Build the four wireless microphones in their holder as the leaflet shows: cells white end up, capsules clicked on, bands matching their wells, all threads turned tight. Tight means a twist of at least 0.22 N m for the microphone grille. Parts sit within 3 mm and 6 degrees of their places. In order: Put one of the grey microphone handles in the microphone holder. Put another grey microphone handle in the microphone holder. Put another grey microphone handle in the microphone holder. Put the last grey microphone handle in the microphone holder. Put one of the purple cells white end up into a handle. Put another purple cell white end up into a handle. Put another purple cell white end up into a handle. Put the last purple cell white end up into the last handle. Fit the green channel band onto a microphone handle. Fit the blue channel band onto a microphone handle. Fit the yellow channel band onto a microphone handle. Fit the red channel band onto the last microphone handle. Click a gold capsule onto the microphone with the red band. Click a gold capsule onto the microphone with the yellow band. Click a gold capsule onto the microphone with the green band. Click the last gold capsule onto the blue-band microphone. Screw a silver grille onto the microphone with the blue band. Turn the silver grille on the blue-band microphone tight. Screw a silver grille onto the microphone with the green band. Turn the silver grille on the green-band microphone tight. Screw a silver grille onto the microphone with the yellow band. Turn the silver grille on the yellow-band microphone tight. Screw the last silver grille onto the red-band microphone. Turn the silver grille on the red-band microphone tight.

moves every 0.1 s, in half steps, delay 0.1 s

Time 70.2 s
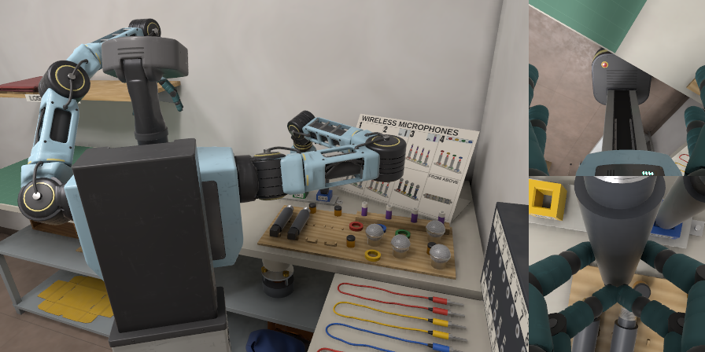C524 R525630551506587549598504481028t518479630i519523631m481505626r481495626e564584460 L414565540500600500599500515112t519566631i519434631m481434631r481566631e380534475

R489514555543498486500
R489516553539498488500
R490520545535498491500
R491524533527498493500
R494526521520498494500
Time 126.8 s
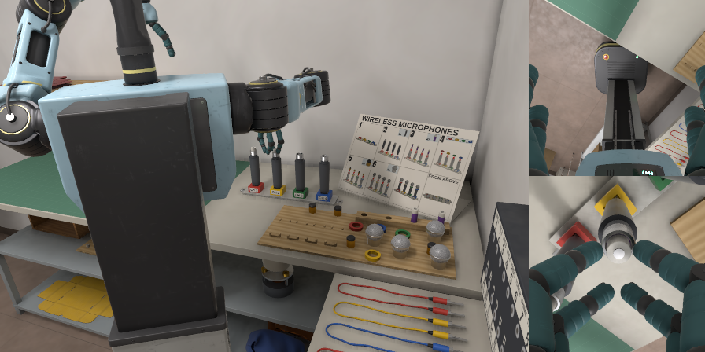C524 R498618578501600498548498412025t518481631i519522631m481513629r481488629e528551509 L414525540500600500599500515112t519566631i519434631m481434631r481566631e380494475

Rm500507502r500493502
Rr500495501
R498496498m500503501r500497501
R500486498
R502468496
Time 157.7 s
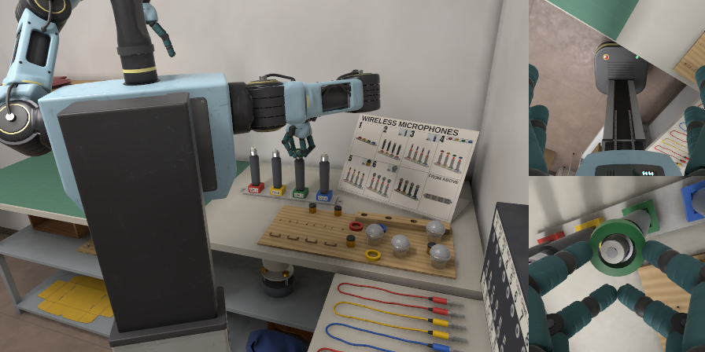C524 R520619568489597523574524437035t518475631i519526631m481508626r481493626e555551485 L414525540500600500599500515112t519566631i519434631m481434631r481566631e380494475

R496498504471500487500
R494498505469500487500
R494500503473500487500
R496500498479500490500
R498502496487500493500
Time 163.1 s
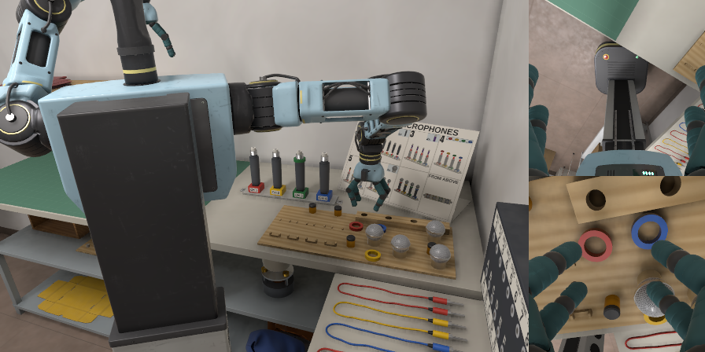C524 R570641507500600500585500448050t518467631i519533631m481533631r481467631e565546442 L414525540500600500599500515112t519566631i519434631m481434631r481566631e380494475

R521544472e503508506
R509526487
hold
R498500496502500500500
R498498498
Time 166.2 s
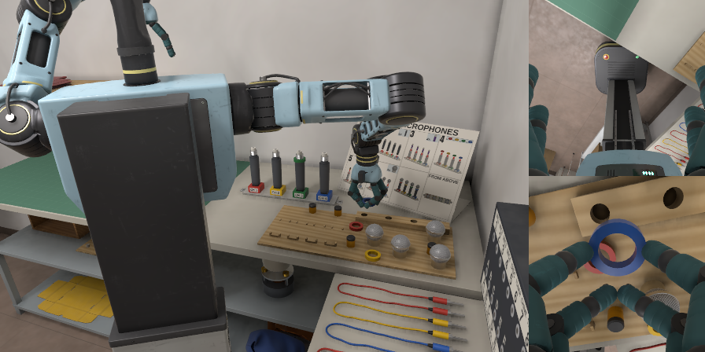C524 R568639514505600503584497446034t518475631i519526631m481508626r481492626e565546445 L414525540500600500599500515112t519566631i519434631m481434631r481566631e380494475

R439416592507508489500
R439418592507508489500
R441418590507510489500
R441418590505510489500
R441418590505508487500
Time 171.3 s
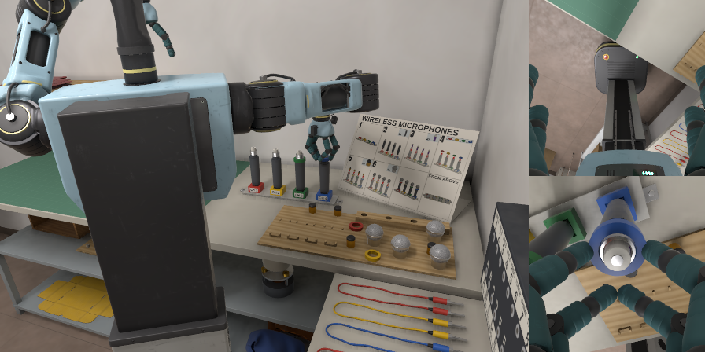C524 R541621560500600500575500434034t518475631i519526631m481508626r481492626e554551485 L414525540500600500599500515112t519566631i519434631m481434631r481566631e380494475

R498508498
R500510498
R500510496
R498508496t500510498i500485496
Rt500503499i500495499
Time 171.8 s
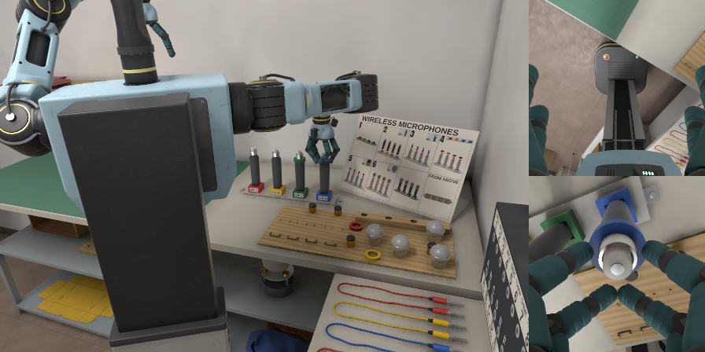C524 R541624560500600499575500434034t518475631i519526631m481508626r481492626e554551486 L414525540500600500599500515112t519566631i519434631m481434631r481566631e380494475

Rt500499500i500501500m500501500r500499500
Rt500497500i500503500m500503500r500497500
Rt500495500i500505500m500506501r500494501
Rt500488500i500511500m500520504r500480504
Rt500492500i500508500m500521504r500479504
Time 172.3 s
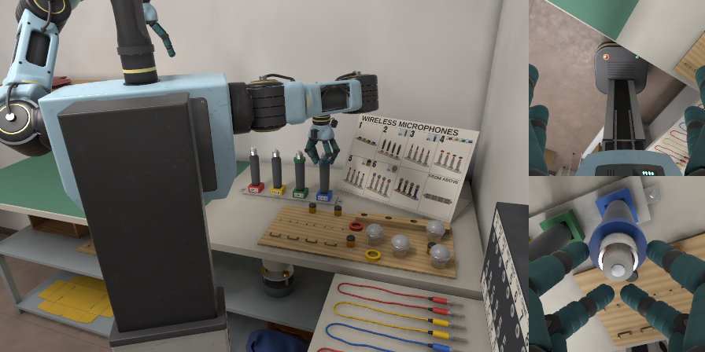C524 R541624560500600500575500434043t518471631i519530631m481512627r481489627e554552486 L414525540500600500599500515112t519566631i519434631m481434631r481566631e380494475

Rt500496500i500503500m500518503r500481503
Rm500511502
Rm500506501r500494501
Rr500496501
Rm500502500
hold
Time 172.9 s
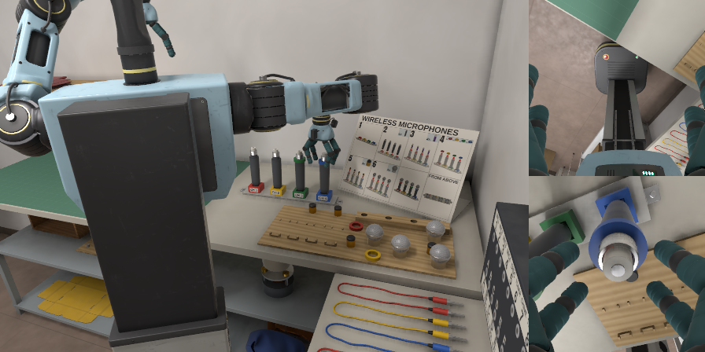C524 R541624560500600500575500434054t518465631i519535631m481533631r481466631e554552486 L414525540500600500599500515112t519566631i519434631m481434631r481566631e380494475

hold
R498480498
R498462498
R500444498
R499436494
R501436486
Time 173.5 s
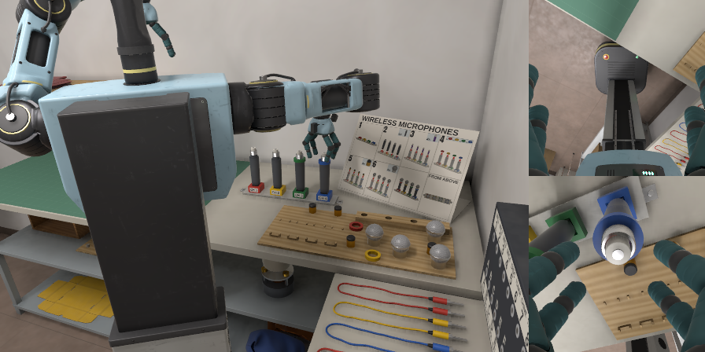C524 R541617560500600500575500434054t518465631i519535631m481534631r481466631e554550485 L414525540500600500599500515112t519566631i519434631m481434631r481566631e380494475

R503446472498500502500
R511470447496502504500
R516498422494504505500t500501500i500498500m500498500r500502500
R520520402493506507500i500499500m500500501r500500499
R523534389491506507500m500501500
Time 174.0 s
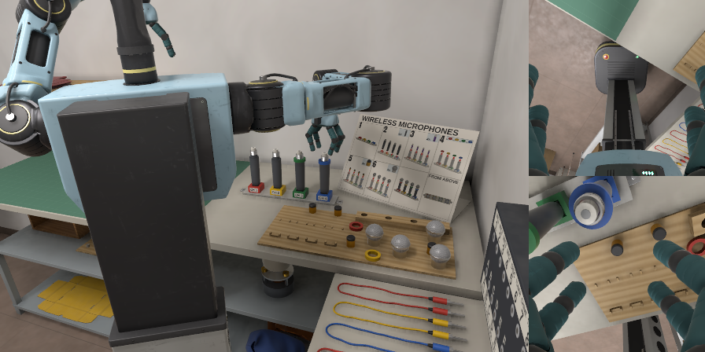C524 R543610550498600498574501433053t518465631i519534631m481534631r481466631e559548477 L414525540500600500599500515112t519566631i519434631m481434631r481566631e380494475

R523542385491506507500m500501500r500499500
R523546383491506507500
R522548381491506509500e515496410
R524550381491506509500r500501500e509496411 Le506504501
R524550381491506509500r500501500e506496415
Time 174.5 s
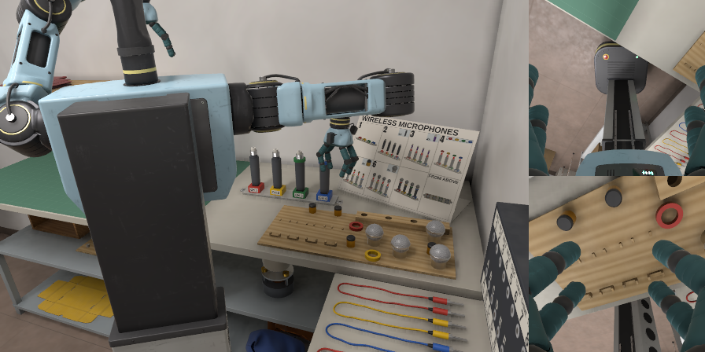C524 R549620525492599493571500430052t518466631i519534631m481534631r481465631e565547457 L414525540500600500599500515112t519566631i519434631m481434631r481566631e380494475

R524548381491506509500t500501500i500498500m500498500r500502500e498488420
R524550381491506509500i500499500m500499500r500501500e495486424
R524548381491506509500e491488429
R525548383491506509500e489488429
R523546383493506509500 Le502502502
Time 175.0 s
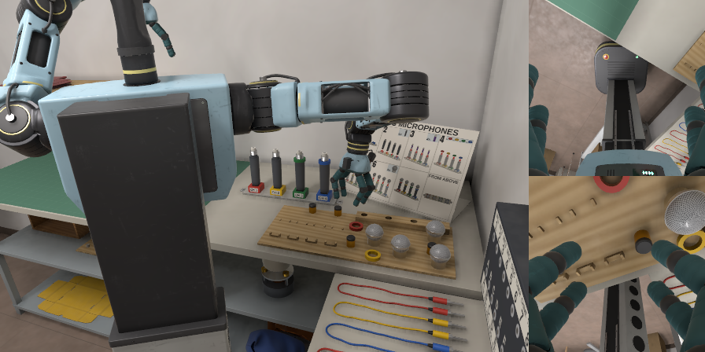C524 R555631498485598487568500426051t518466631i519533631m481534631r481467631e565544438 L414525540500600500599500515112t519566631i519434631m481434631r481566631e380494475

R523548387493506507500e484488443
R522548393493506507500
R521548404492504505500
R518548416494504505500
R512544441
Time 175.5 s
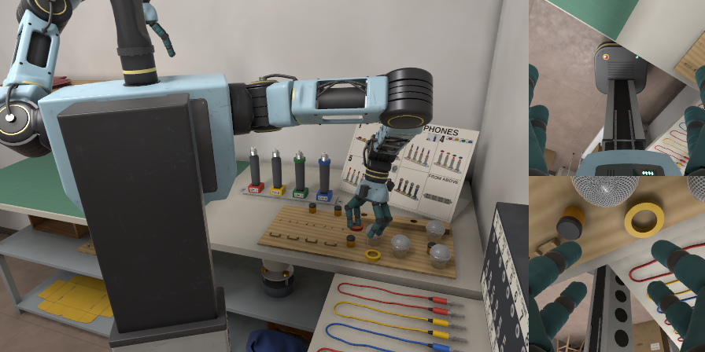C524 R560642475479596482564500423051t518466631i519533631m481534631r481467631e561542426 L414525540500600500599500515112t519566631i519434631m481434631r481566631e380494475

R506536463498502502500
R502522482
R499510492
hold
hold
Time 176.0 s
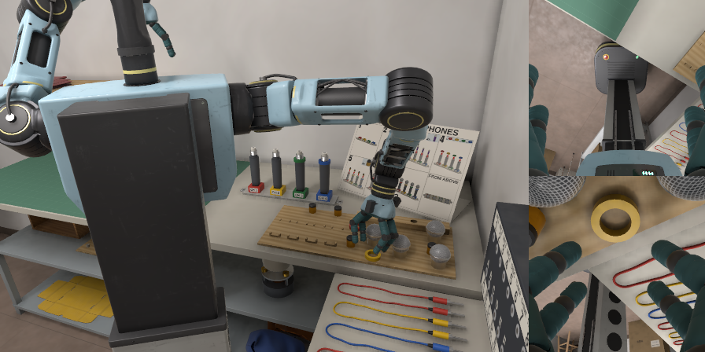C524 R561649468477596482563500423051t518466631i519533631m481534631r481467631e561542425 L414525540500600500599500515112t519566631i519434631m481434631r481566631e380494475

hold
R500516500e505512512
R500532502e508520521
R500542502500498500500e511522529
R500540500
R498528498
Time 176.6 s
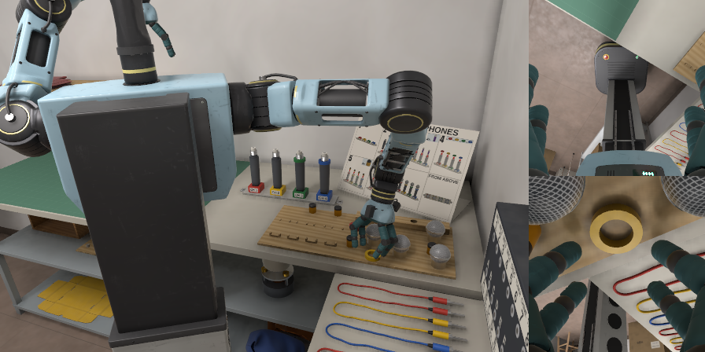C524 R561654469477595481564500423051t518466631i519533631m481534631r481467631e562545428 L414525540500600500599500515112t519566631i519434631m481434631r481566631e380494475

R498514498
hold
hold
Rt500506500i500494500m500494500r500506500
Rt500512500i500488500m500488500r500512500
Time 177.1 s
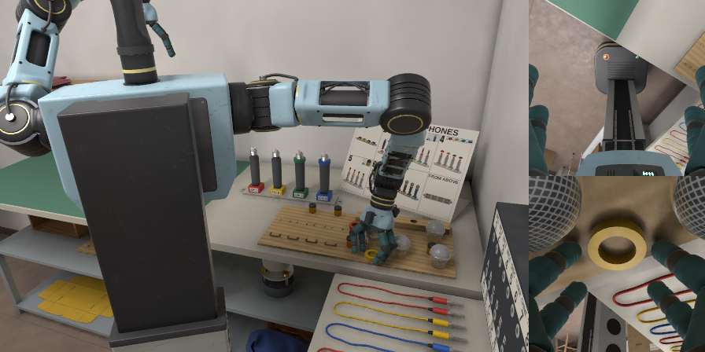C524 R561657469477596481564500423051t518466631i519533631m481534631r481467631e563546431 L414525540500600500599500515112t519566631i519434631m481434631r481566631e380494475

Rt500512500i500488500m500488500r500512500
hold
Rt500503499i500492498m500495499r500505499
Rt500507497i500485495m500491496r500509496
R498498498t500510496i500479493m500487495r500513495
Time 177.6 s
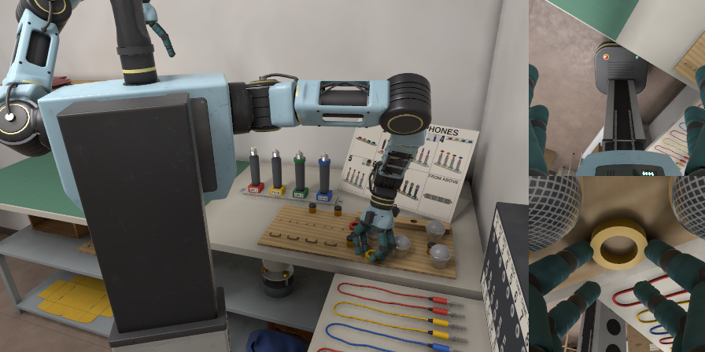C524 R562657469478596481564500423037t518475632i519528632m481521631r481479631e563546431 L414525540500600500599500515112t519566631i519434631m481434631r481566631e380494475

R498482498t500509497i500484495m500492497r500508497
R498464498t500505499i500491498m500502501r500498501
R494446501500502500500t500504499i500493498m500507502r500493502
R489438507500504500500t500506499i500491498m500505502r500495502e489484469
R476436522500508502500t500507498i500489497m500500499r500499500e492486477
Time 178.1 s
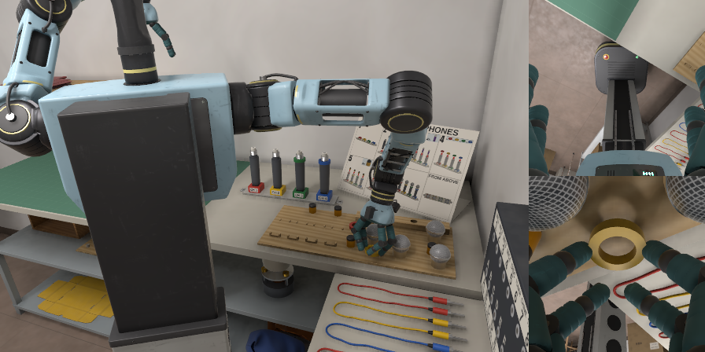C524 R561652469477596481564500423036t518474631i519527631m481515629r481485629e562544428 L414525540500600500599500515112t519566631i519434631m481434631r481566631e380494475

R462438540500512504500t500508498i500487497m500496499r500503499e495494488 Le504504502
R445444556501518506500t500509498i500485496m500494498r500506498e500500500
R434448569501522508500t500510497i500483495m500494498r500507497
R425450578503524508500t500511497i500482495m500495498
R422452582503526508500t500514497i500479494m500494498r500506498
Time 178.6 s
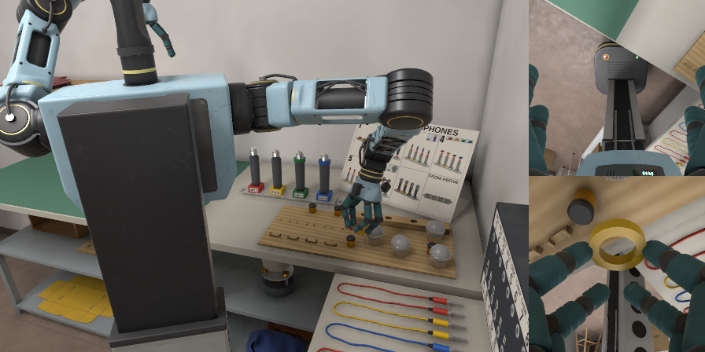C524 R552639479473595484555502417035t518475630i519526631m481512628r481487627e561542425 L414525540500600500599500515112t519566631i519434631m481434631r481566631e380494475

R420454586503528508500
R422454588503528508500e513520547
R425456592505528510500
R429458595505528510500
R431460599505528508500
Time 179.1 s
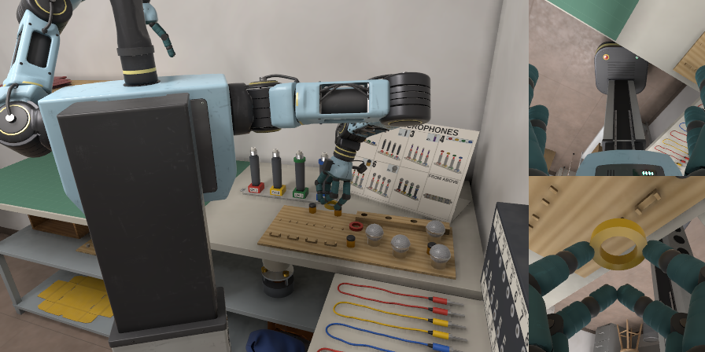C524 R535629499466594492537506407035t518476631i519527631m481507626r481493626e564545434 L414525540500600500599500515112t519566631i519434631m481434631r481566631e380494475

R436460603505528508500
R438462605507528507500
R444464606507528507500
R448464610507528505500
R451466613509528505500
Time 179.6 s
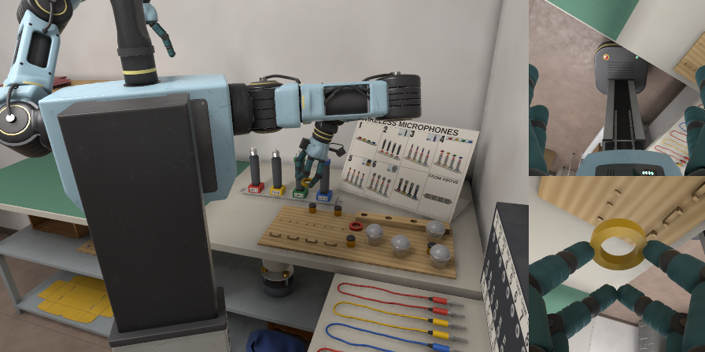C524 R521621522460592503516510402035t518476631i519527631m481507626r481493626e565547451 L414525540500600500599500515112t519566631i519434631m481434631r481566631e380494475

R453468613509528505500
R455468615509528505500
R457468615509528505500e476502585
R457470615509528505500e472498585
R459470613508528503500e464494586
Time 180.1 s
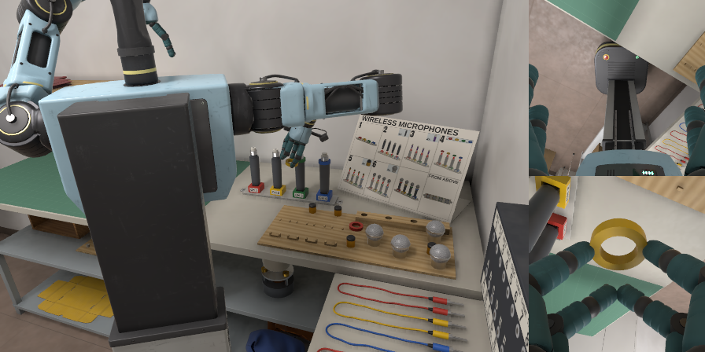C524 R510614548458590516494514401035t518476631i519527631m481507626r481493626e562549470 L414525540500600500599500515112t519566631i519434631m481434631r481566631e380494475

R460474608508526503500e462494580
R462478602508524501500
R467484592508522501500
R475496569508518501500
R484508544506512499500
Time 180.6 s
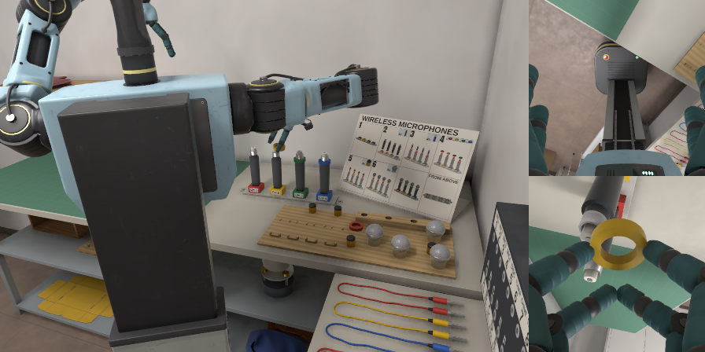C524 R501608573460587527475518405035t518476631i519527631m481507626r481493626e553548488 L414525540500600500599500515112t519566631i519434631m481434631r481566631e380494475

R494510521
R499506506504504500500
Rt500509498i500484496m500505502r500495502
Rt500506499i500489498m500509504r500491504
Rm500508503r500492503
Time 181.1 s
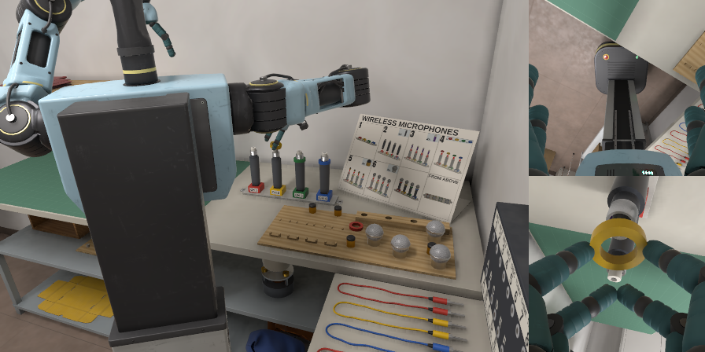C524 R499610579461586532469521407035t518476631i519527631m481508626r481492626e550548491 L414525540500600500599500515112t519566631i519434631m481434631r481566631e380494475

hold
hold
R500500496
R499502494500500498500
R499504494
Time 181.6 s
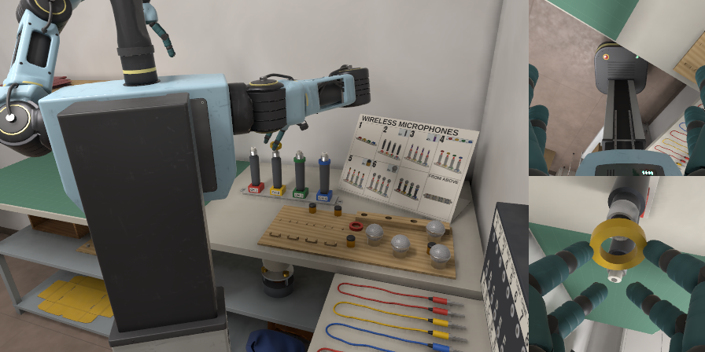C524 R499610579461586532469521407036t518475631i519527631m481515629r481484629e550548491 L414525540500600500599500515112t519566631i519434631m481434631r481566631e380494475

R500506496
R500508498
R498510498
R498510498
R498510498
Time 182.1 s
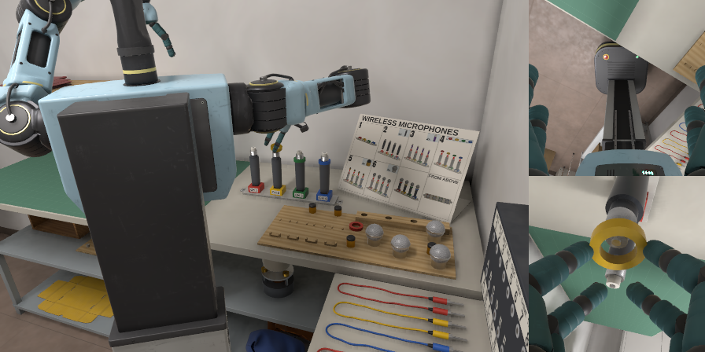C524 R499612579462587532470521407036t518475631i519527631m481516629r481484629e550549491 L414525540500600500599500515112t519566631i519434631m481434631r481566631e380494475

R498508498
R498508498
R498506498
R498506498
R498504498
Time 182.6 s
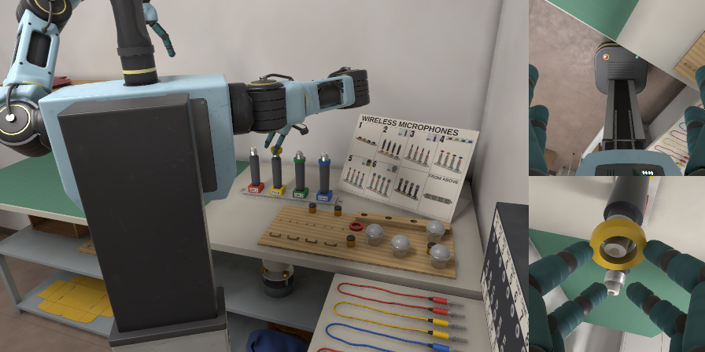C524 R500614579462587532470521407036t518475631i519527631m481516629r481484629e550550492 L414525540500600500599500515112t519566631i519434631m481434631r481566631e380494475

R496504498
R496502500
R496500502
R496498504
R496498504
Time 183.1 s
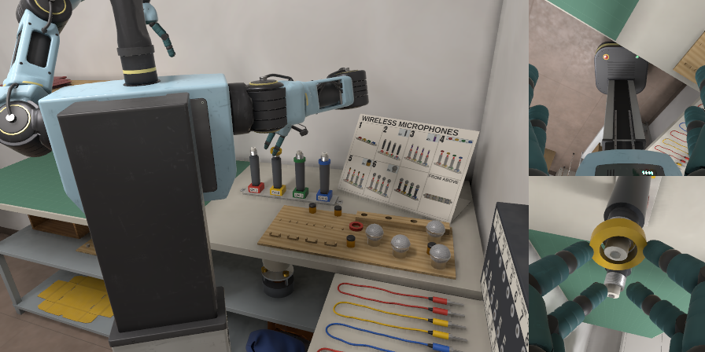C524 R499615580462587532470521407036t518475631i519527631m481516629r481484629e549550492 L414525540500600500599500515112t519566631i519434631m481434631r481566631e380494475

R494500505494500497500
R494500505483500494500
R494502505475500488500
R495502507471500487500
R494504505471500487500t500508498i500486496m500498499r500502499
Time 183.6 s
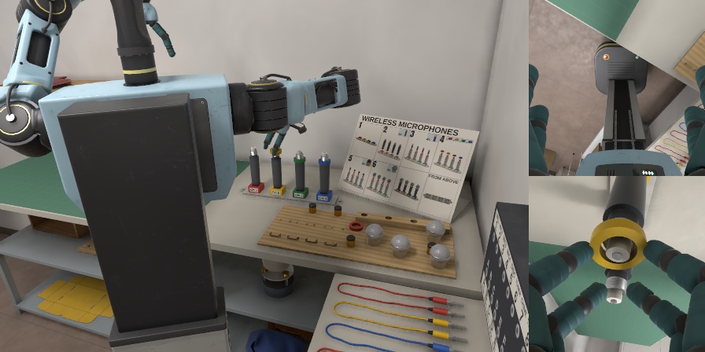C524 R499616581466591522470512405036t518475631i519527631m481516629r481484629e545550497 L414525540500600500599500515112t519566631i519434631m481434631r481566631e380494475

R494504503475500488500t500509498i500484496m500496499r500504499
R496504498483500492500t500510497i500482495m500495498r500505498
R498504496t500509497i500485496m500498499r500502499
R499504494t500507499i500489498m500503501r500497501
R501504494t500506499
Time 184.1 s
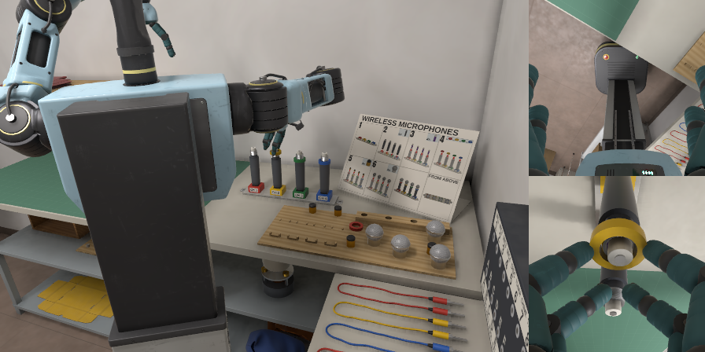C524 R498618581472596509471500404035t518476631i519527631m481512628r481488628e536550504 L414525540500600500599500515112t519566631i519434631m481434631r481566631e380494475

R499506494
R498506496i500488497
R498508496
R498508498
R500510496
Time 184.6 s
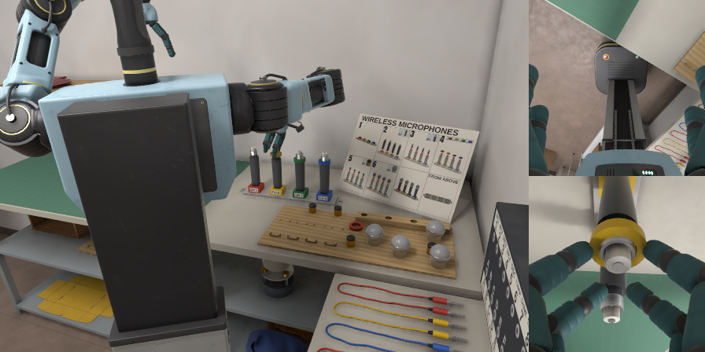C524 R498620581472596509471500404036t518475631i519527631m481515629r481485629e536550504 L414525540500600500599500515112t519566631i519434631m481434631r481566631e380494475

R500510496
R500510496
R498508498
R498504498t500503499i500494499
Rt500501500i500501500
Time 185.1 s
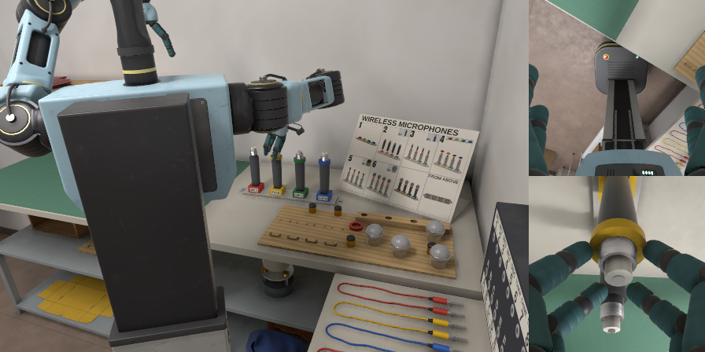C524 R499622581472596509471500404036t518475631i519527631m481515629r481484629e536552504 L414525540500600500599500515112t519566631i519434631m481434631r481566631e380494475

Rt500498500i500502500m500502500r500498500
R498498496t500496500i500504500m500505500r500495500
Rt500489500i500510500m500515501r500485501
Rt500491500m500516502r500485502
Rt500495500i500504500r500487502
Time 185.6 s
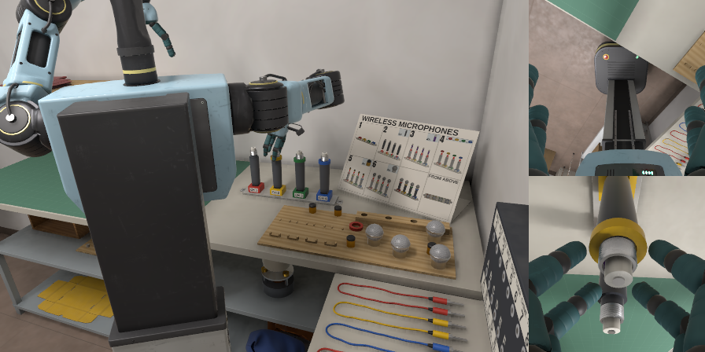C524 R498622581472596509471500404050t518468631i519533632m481523630r481477630e536552504 L414525540500600500599500515112t519566631i519434631m481434631r481566631e380494475

Rm500508501r500492501
Ri500498499
hold
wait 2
R498480496
R498460496
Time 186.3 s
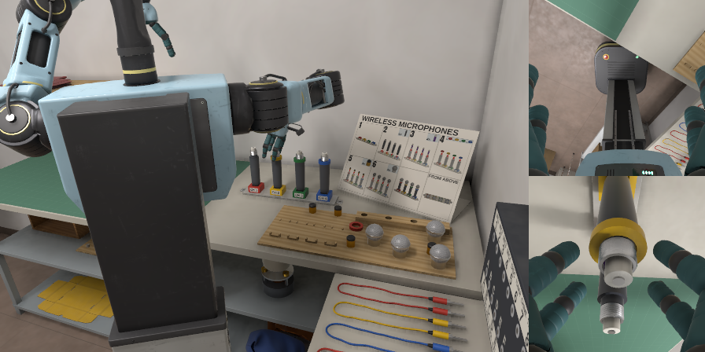C524 R498622581472596509471500404054t518465631i519535631m481534631r481466631e536552504 L414525540500600500599500515112t519566631i519434631m481434631r481566631e380494475

R500442496
R499436494
R503436486500496500500
R509444469500492500500t500501500
R520466442500484502500
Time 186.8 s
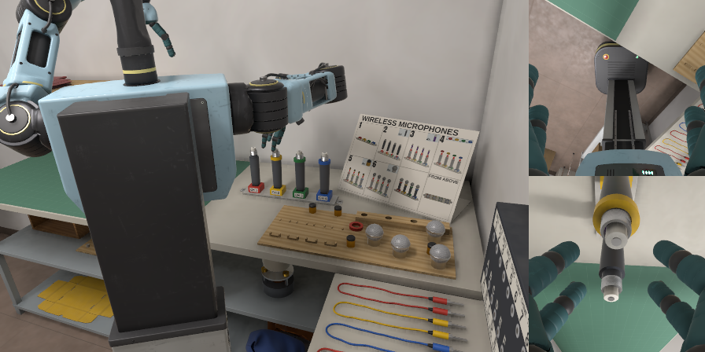C524 R499611580472596509471501404054t518465631i519535631m481534631r481466631e538547503 L414525540500600500599500515112t519566631i519434631m481434631r481566631e380494475

R530490417500476504500i500498500m500498500r500502500
R540512398501468506500i500499500m500499500r500500501
R545526387499466508500t500501500i500498500m500498500r500502500
R551534384499464508500i500499500m500501500r500499500
R555540388499462508500i500498500m500499500r500502500
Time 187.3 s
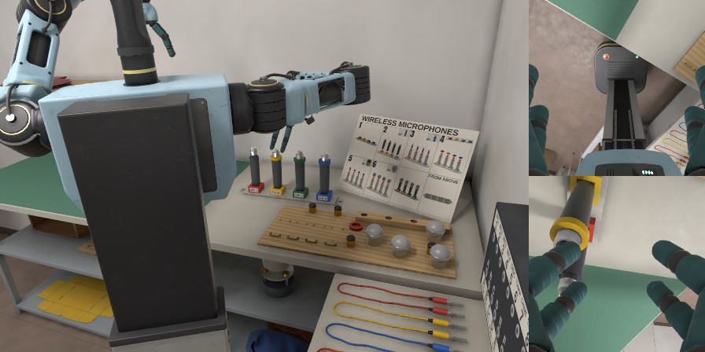C524 R506609563468595505489501401052t518466631i519534631m481533631r481467631e552547489 L414525540500600500599500515112t519566631i519434631m481434631r481566631e380494475

R564546391497462508500i500500501m500501500r500499500
R570550397497462508500t500501500m500499500r500501500
R577552404497462508500m500499500
R582554410497462506500i500498500m500498500r500502500
R586554415497464506500i500499500m500499500r500501500
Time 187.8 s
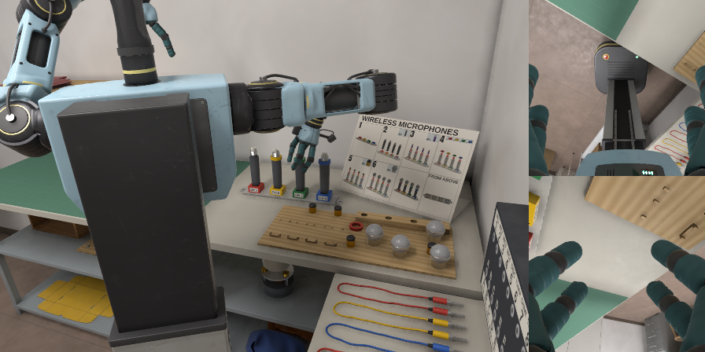C524 R520619540462592494517501402050t518467631i519533632m481533631r481467631e561549471 L414525540500600500599500515112t519566631i519434631m481434631r481566631e380494475

R588554419497464506500t500501500
R591556421497464506500
R589556423496464504500
R587556427496466504500
R582556432496468504500
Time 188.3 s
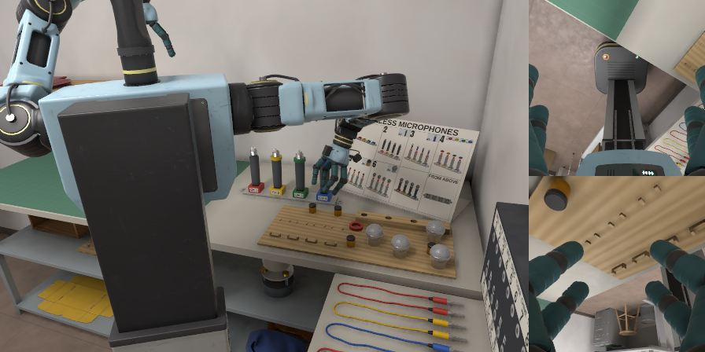C524 R541632522460590481544500410049t518468631i519532632m481532631r481468631e564549462 L414525540500600500599500515112t519566631i519434631m481434631r481566631e380494475

R574556438496470504500
R565554445496474502500
R546550459498482500500
R528540475500490500500
R511526489500494498500
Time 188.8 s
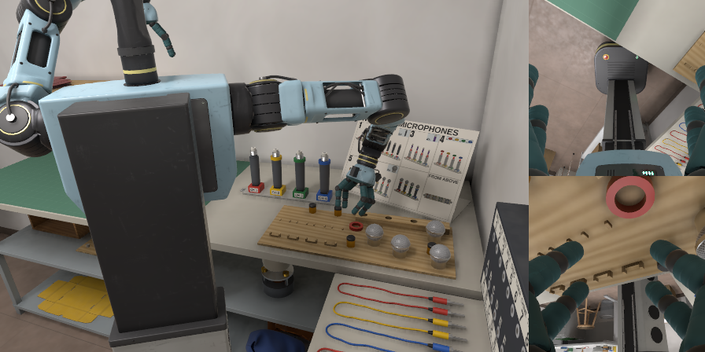C524 R557645509462588470562500421049t518468631i519532632m481532631r481468631e563551464 L414525540500600500599500515112t519566631i519434631m481434631r481566631e380494475

hold
hold
hold
hold
R500514498
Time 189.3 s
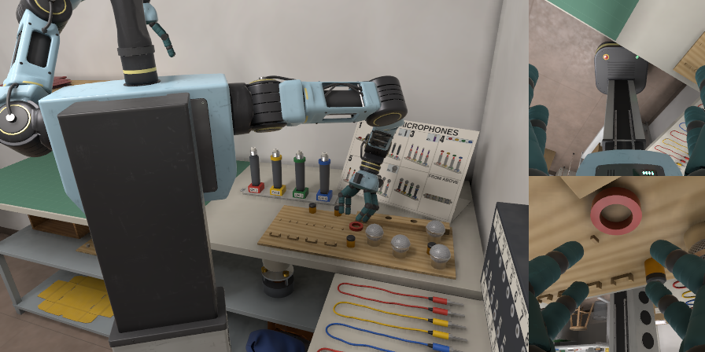C524 R559648508464588469564500423049t518468631i519532632m481532631r481468631e563552466 L414525540500600500599500515112t519566631i519434631m481434631r481566631e380494475

R500530498500502502500
R500542498
R498540500
R498528498
hold
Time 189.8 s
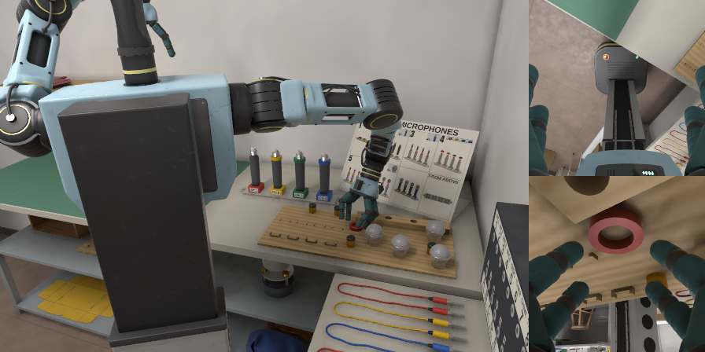C524 R559655508462587469563500423049t518468631i519532632m481532631r481468631e561555470 L414525540500600500599500515112t519566631i519434631m481434631r481566631e380494475

hold
hold
hold
Rt500507500i500493500m500494500r500506500
Rt500513500i500487500m500488500r500512500
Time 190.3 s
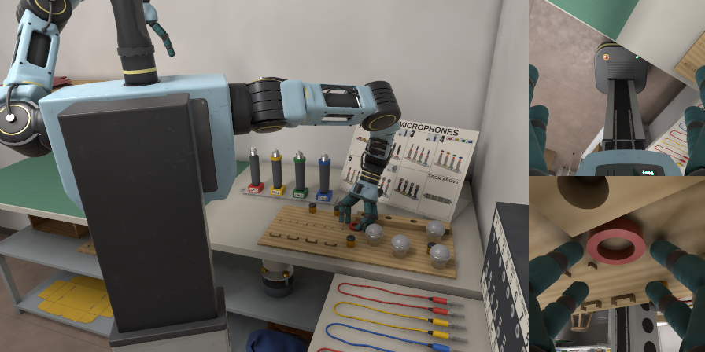C524 R559656508462588470563500423048t518468631i519532632m481532631r481468631e561556471 L414525540500600500599500515112t519566631i519434631m481434631r481566631e380494475

Rt500513500i500487500m500488500r500512500
Rt500502499i500496499m500497499r500503499
R498500498t500504497i500489496m500495497r500505497
Rt500509496i500482494m500490496r500510496
R498496498t500512496i500480493m500487495r500513495
